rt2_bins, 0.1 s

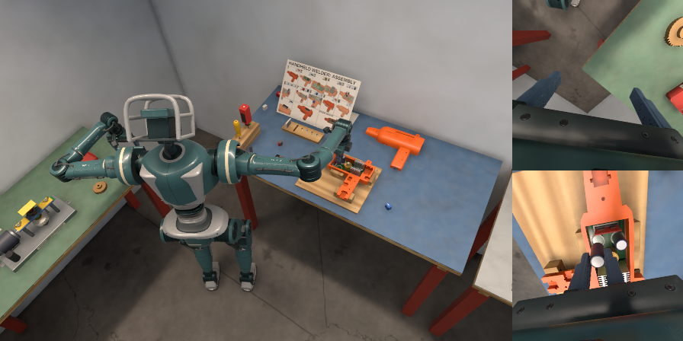R 233 -673 120, 0 1 -100, 89 -46 0, 21. L 299 386 154, 1 0 -100, 1 100 0, 110. Base. Camera -830 -514 1471, 59 14 -80, 7 -99 -12

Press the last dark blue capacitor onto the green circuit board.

0 128 128 122 127 128 125 255 128 128 128 128 128 128 0 128 128 128
